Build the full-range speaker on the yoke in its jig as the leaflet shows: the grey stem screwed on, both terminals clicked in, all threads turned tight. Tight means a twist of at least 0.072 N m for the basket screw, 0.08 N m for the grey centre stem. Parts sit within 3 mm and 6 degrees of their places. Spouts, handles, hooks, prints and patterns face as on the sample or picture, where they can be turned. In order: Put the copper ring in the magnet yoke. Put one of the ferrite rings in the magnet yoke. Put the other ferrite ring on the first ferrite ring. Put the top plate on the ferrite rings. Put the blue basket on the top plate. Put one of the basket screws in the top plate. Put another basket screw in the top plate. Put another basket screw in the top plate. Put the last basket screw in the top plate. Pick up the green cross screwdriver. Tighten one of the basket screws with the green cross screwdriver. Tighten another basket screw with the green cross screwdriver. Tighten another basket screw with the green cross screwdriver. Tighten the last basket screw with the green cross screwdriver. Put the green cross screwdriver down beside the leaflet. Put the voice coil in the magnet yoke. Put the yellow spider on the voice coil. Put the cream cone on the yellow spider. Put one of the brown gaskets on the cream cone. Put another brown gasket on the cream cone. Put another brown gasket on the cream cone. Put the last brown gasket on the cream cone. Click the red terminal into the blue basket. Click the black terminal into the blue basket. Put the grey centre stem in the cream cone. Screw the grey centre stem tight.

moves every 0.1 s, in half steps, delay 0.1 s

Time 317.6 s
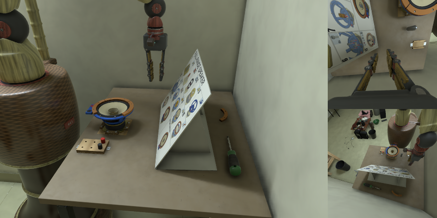C529 R499599499498600500401498516029e425457484

R593496567501502496500
R593496567501504496500
R593496567
R594498565502504498500
R597498559
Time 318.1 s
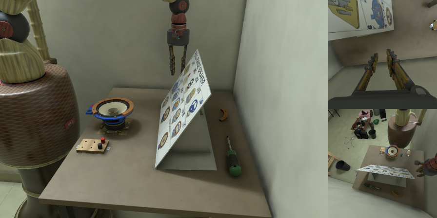C529 R523599516499600500402499518029e440469493

R603496538502504498500
R606494510500504498500
R598494468500504498500
R584496433
R565494405503504496500
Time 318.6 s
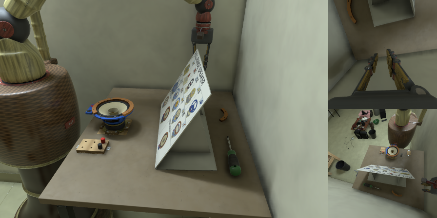C529 R549599516498600500402498521029e456486493

R551494394
R542494388500504498500
R539500389
R541508392498504498500
R536524395
